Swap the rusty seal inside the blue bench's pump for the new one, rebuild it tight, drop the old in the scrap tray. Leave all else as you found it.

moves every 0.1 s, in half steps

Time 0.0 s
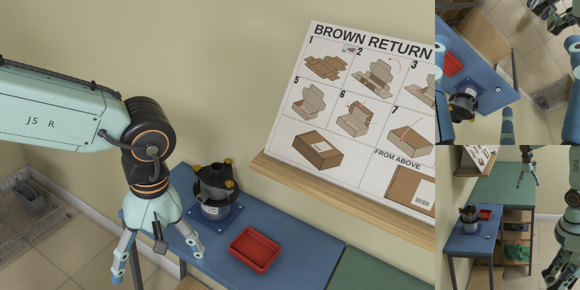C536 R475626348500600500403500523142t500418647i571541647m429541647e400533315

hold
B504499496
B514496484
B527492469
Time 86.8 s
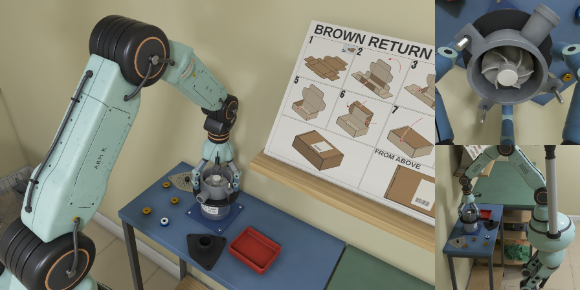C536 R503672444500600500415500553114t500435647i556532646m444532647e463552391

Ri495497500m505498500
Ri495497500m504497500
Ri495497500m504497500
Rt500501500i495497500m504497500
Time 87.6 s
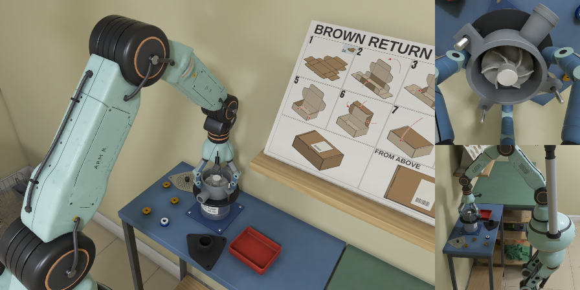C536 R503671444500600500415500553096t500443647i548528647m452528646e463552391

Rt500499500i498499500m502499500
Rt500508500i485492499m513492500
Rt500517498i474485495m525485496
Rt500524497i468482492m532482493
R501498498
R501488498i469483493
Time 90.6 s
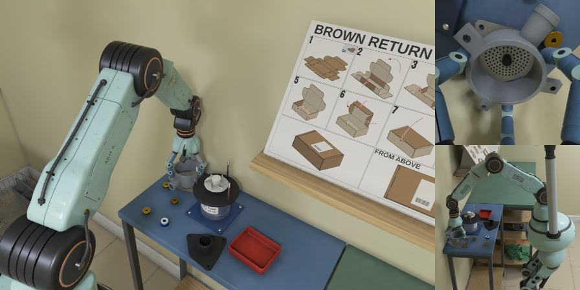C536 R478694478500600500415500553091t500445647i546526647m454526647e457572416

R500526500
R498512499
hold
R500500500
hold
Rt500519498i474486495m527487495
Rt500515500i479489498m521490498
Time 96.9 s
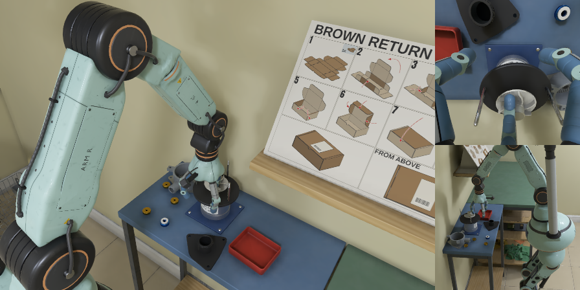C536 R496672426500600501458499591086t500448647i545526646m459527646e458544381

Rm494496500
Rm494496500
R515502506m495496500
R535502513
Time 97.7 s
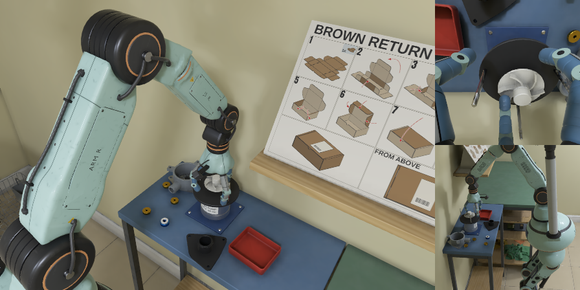C536 R502672435500600500458500591087t500448647i545526646m454521646e462549386

R477502542
R463502530m497504501
R453502513m498504501
R449502495m499504500
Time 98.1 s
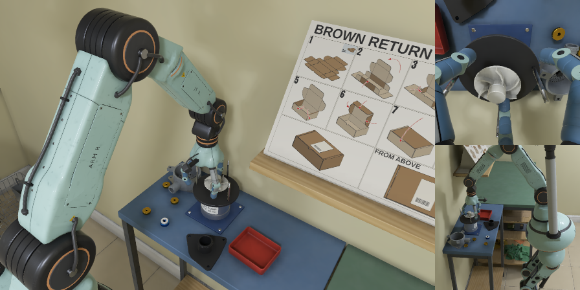C536 R494672440500600501458500591091t500448647i545526646m449524647e459549388

R459502475m502504500
R471502462m505503500
R489502455m507501500
R505500452m508499501
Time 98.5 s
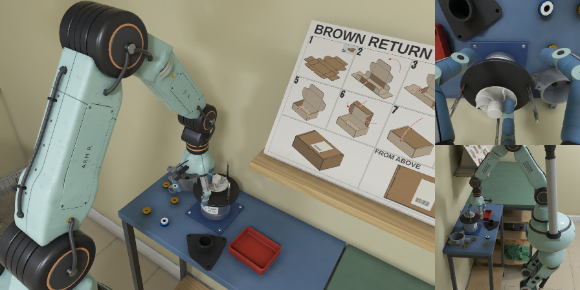C536 R490672432500600501458499591092t500448647i545526646m451531646e455545383

R524500461m508496501
R540502472m506495500
R548502488m503495500
R551502508m498496500
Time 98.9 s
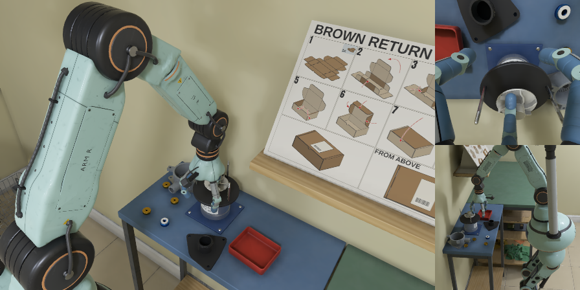C536 R498672427500600501458499591084t500448647i545526646m463527646e458545381

R544502527m495498500
R530502540m493499501
R510500547m491499501
R493500550m491501501
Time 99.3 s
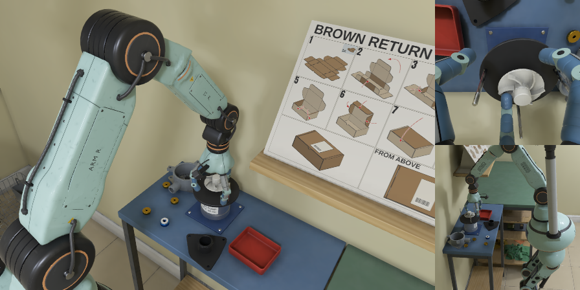C536 R502672435500600500458500591085t500448647i545526646m458522647e462548385

R477502542m492503500
R463502530m494505500
R453502513m495505500
R451502496m497505500
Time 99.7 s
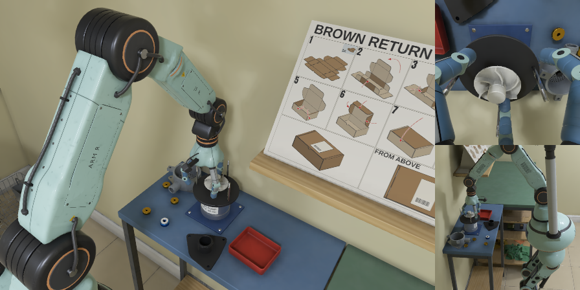C536 R494672440500600500458500591091t500448647i545526646m449524646e459549388

R458502476m500504500
R471500462m504502500
R490500453m507501501
R507500453m508498501
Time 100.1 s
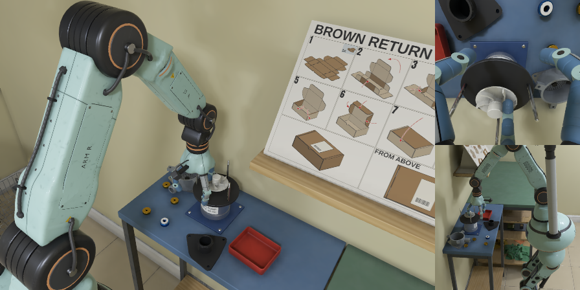C536 R490672432500600501458500591093t500448647i545526646m450531646e455545383

R524500461m508496501
R538502471m506494500
R548502488m501493500
R553502509m497494500
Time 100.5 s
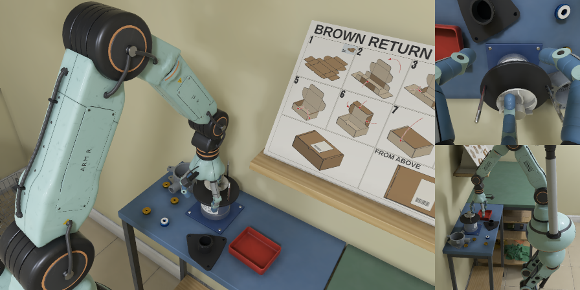C536 R496671427500600501457499590085t500448647i545526646m461527646e458545381

R543502526
R529502538m495498500
R510500547m494501500
R493502550m494503500
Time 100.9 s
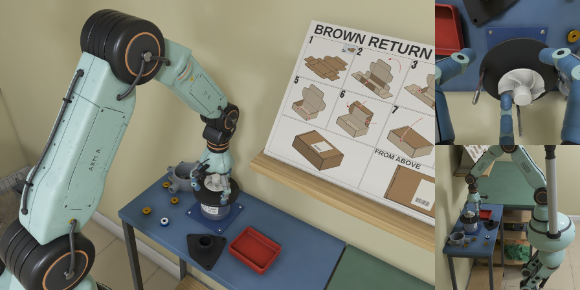C536 R502671435500600500458500591086t500448647i545526646m456523646e462548385

R475502541m495504501
R463500527
R468496516m497504501
R485490507m499504500
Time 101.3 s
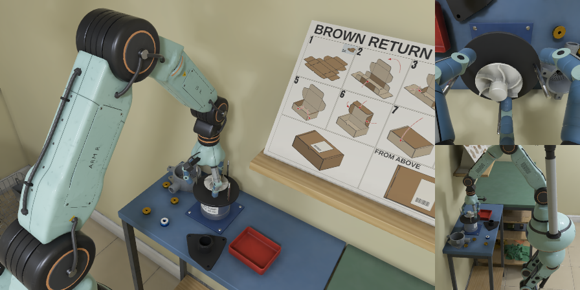C536 R496671441500600500458500591090t500448647i545526646m453526647e459549388

R499480502m501501500
R502472501m502500500
R500476500
hold
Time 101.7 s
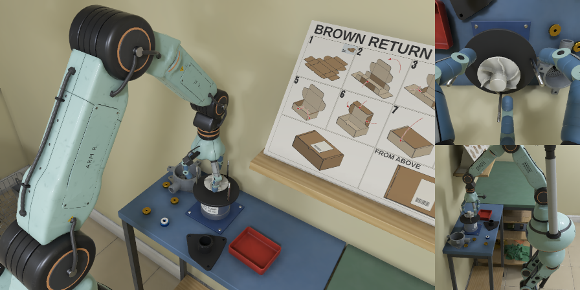C536 R496666441500600500458500591089t500448647i545526646m454527647e458547386

hold
R502490501t500502500i498499500m502499500
R506478502500494500500t500512495i489494495m510494496
R512474504500472500500
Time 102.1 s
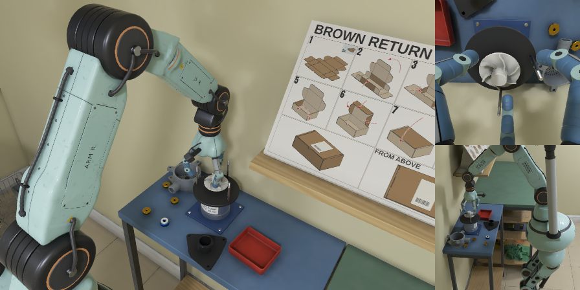C536 R497663441500600500454500589075t500455644i539523644m460523645e457546385

R520476510500448500500t500511493i489494492m510494493
R525482513500434500500t500510491i492495492m511493488
R523490512500434500500t500505494i496497494m505497494
R519506509500454500500i496498494m504498494
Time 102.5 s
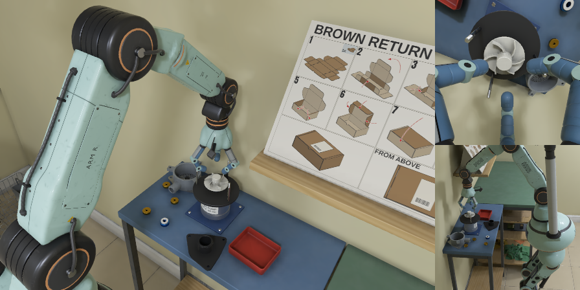C536 R502660444500600500419500559052t500466635i529517636m471517636e459547385

R512524507500476500500i497499497m502499497
R506544502i498499498
R502556501t500502498
R500548500t500504498i498499499m502499499
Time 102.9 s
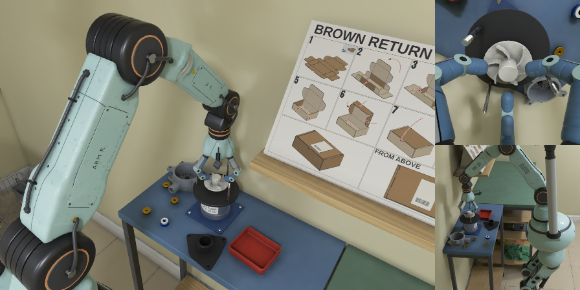C536 R503670444499600500415500553048t500466635i527516633m473516633e462551390

R500530500t500507498i491495496m509495496
Rt500502499i499499499m501499499
Ri502501501m498501501
R500500500
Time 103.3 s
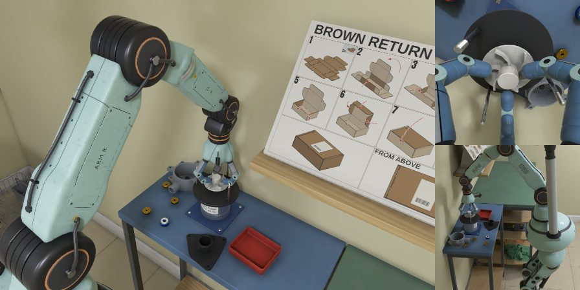C536 R503672444500600500415500553043t500470633i525515632m475514632e463552391

hold
Rt500503499i496498500m504498500
Rt500507500
hold
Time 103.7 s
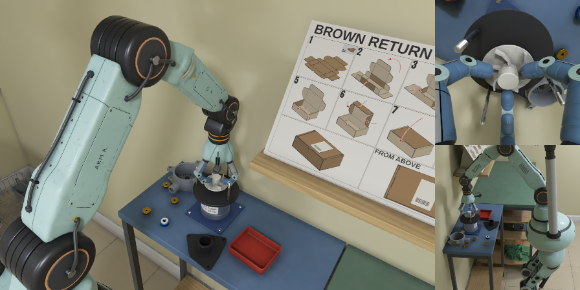C536 R503672444500600500415500553037t500474633i523513633m477513632e463552391

Ri496497500m504498500
Rt500503499i496497500m504498500
Rt500503499i496498500m504498500
Rt500503500i496498500m504498500
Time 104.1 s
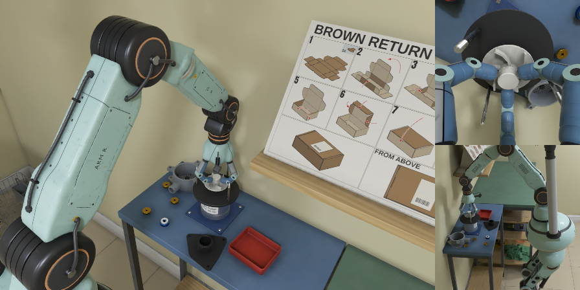C536 R503672444500600500415500553029t500478632i519511632m481511632e463552391

Rt500503500i496498500m504498500
Rt500503500i496498500m504498500
Rt500503500i499500500m500500501
Rt500500499i498499499m502499499
Rt500503497i493496495m507496495
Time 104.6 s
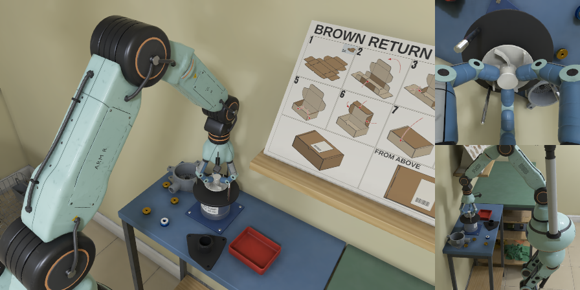C536 R503672444500600500415500553024t500480632i517510633m483510633e463552391

Rt500507495i488493492m512493492
Rt500508495i487493491m512493491
R500498500m511494493
R500486500
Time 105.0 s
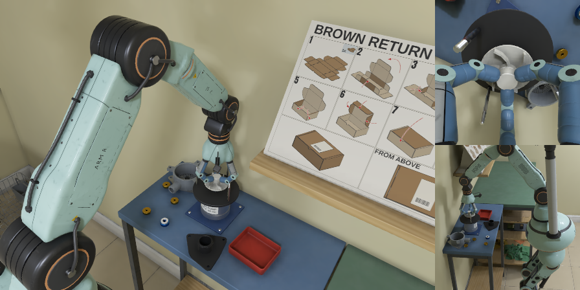C536 R503672444500600500415500553021t500481631i516509632m484509631e463552391

R500468500
R493438500
R480416503
R457420508
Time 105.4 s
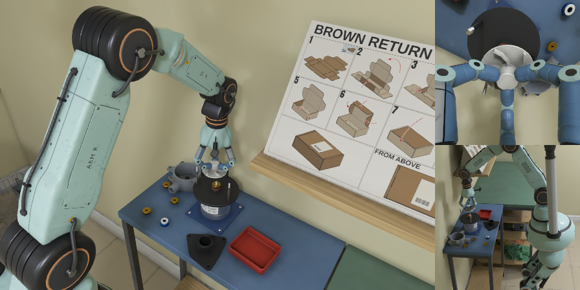C536 R502660445500600500415500553021t500481631i516509632m484509631e459547386

R432442515
R405482522
R387518526
R382540525
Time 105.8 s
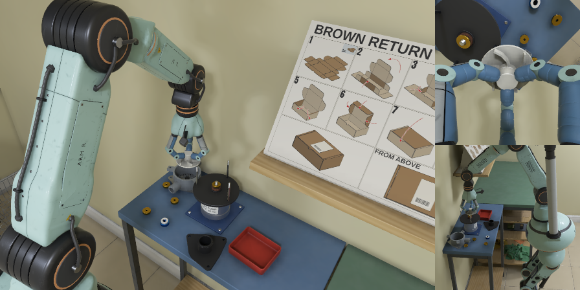C536 R479655450500600500415500553021t500481631i516509632m484509631e450543383

R386552523
R399568523
R416580520500498500500
R441592514
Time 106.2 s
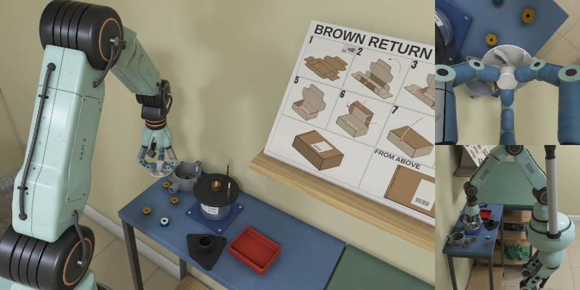C536 R458671454501600499415501553021t500481631i516509632m484509631e444546391

R465596507
R485598504
R496598502
R500592500
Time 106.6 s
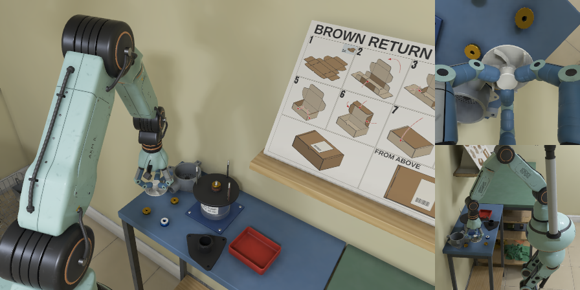C536 R455690455500600499415501553021t500481631i516509632m484509631e446556405

R500580500
R500556500
R500534500
R500514500
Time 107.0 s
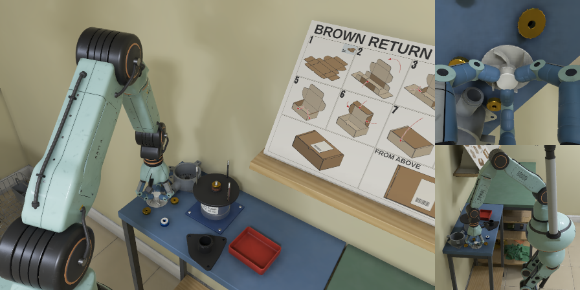C536 R455703455500600500415500553021t500481631i516509632m484509631e448564412

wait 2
Rt500504499i494496497m506497497
Rt500500501i499500500m501500500
R500500500t500498500i502501500m498501500
Rt500496500i503502500m496502500
Rt500490500i509505500m492505500
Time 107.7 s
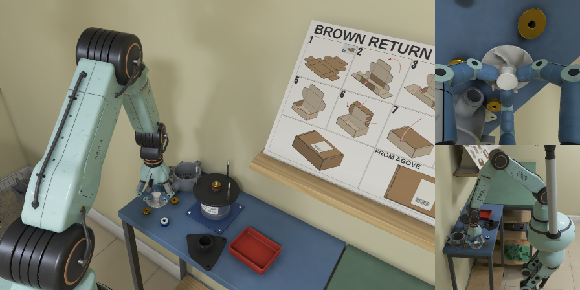C536 R455703455500600500415500553027t500478632i518510632m481510632e448564412

Rt500490500i509505500m491505500
Rt500494501m494504501
Ri503502501
hold
R500498500
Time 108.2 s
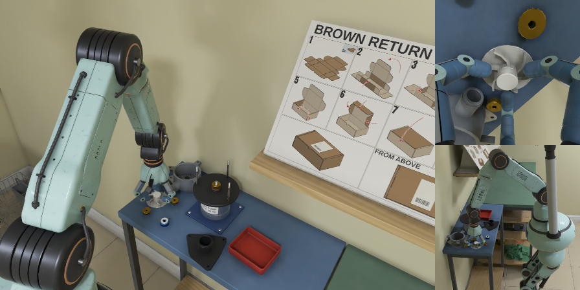C536 R455703455500600500415500553044t500470633i526515633m474515633e448564412

R500492500
R500482500
R500460500
R501434498
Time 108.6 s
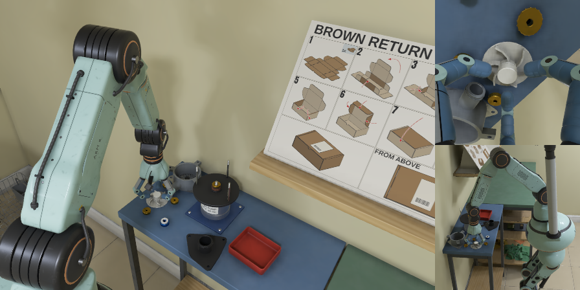C536 R455699455500600500415500553044t500470633i526515633m474515633e447561410

R505410496
R512394497
R529390494
R551398488
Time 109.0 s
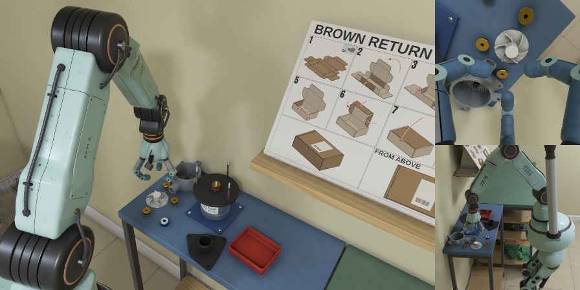C536 R458677454500600501415500553044t500470633i526515633m474515633e445549396

R575414483
R593432481
R607450479
R613466478
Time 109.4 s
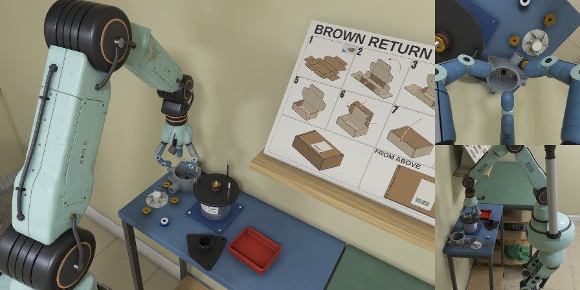C536 R477661450500600500415500553044t500470633i526515633m474515633e450545386

R608478478
R603488478498502499500
R585506483
R558534488
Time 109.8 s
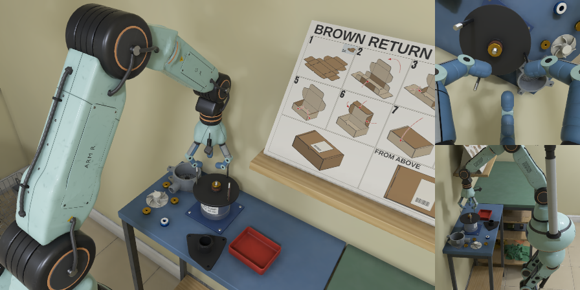C536 R499659445500600500415500553044t500470633i526515633m474515633e458547386

R531544495
R511538498
R503524500
R500510500
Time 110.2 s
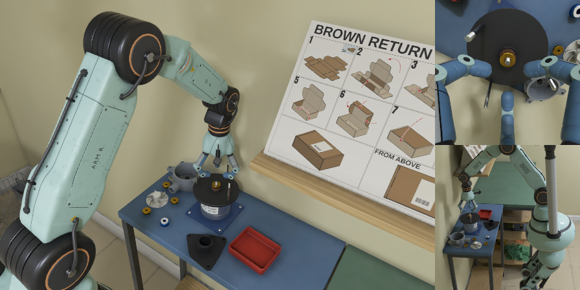C536 R504666444500600500415500553044t500470633i526515633m474515633e461550389

hold
hold
R498510499
R498522499
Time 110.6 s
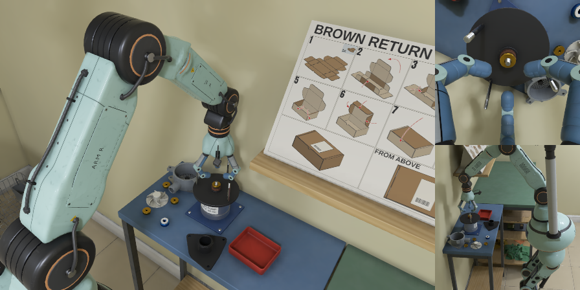C536 R503668444500600500415501553044t500470633i526515633m474515633e462551389

R500538500
R500548500502500501500
R501540498
R501526498
